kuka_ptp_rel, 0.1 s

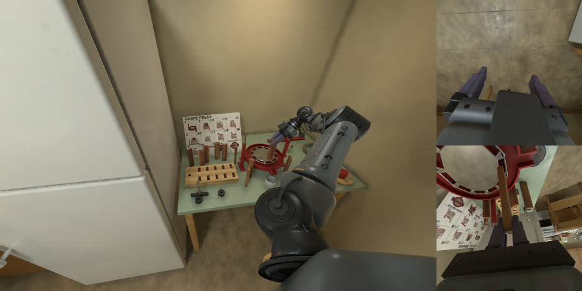R joints 62 136 -132 55 59 83 108, -86 -775 989, 65 16 -74, -23 97 0, 17. L joints -11 -3 -8 118 -16 -108 23, 350 159 691, 0 0 -100, 0 -100 0, 94. Torso joints 398. Base. Head -85 37. Camera 167 -87 1465, 6 -80 -60, -100 -8 0

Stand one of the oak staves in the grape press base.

R: PTP_REL {A1 0.12, A2 -0.10, A3 -0.05, A4 -0.13, A5 -0.17, A6 0.01, A7 -0.15}
R: GRIP(0.0)
L: PTP_REL {A1 -0.02, A2 0.00, A3 -0.05, A4 0.00, A5 0.00, A6 0.01, A7 0.04}
